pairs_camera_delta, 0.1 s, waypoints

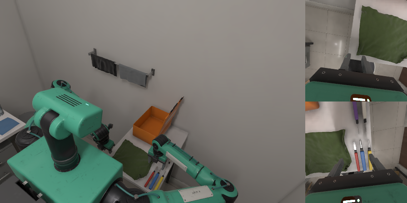R 22 386 1097, -10 79 61, 88 36 -32, 81. L -284 306 1129, 0 67 74, 87 37 -33, 35. Base. Camera 1063, 10 -79 -61

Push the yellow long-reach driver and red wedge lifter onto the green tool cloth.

R: position x=-2 y=+22 z=-14 rotation rx=+1.2 ry=+3.6 rz=+1.7 grip=+4 | L: position x=-1 y=+0 z=+1 rotation rx=+0.7 ry=+0.1 rz=+0.0 | base forward=+0 left=+1 turn_left=+0.0
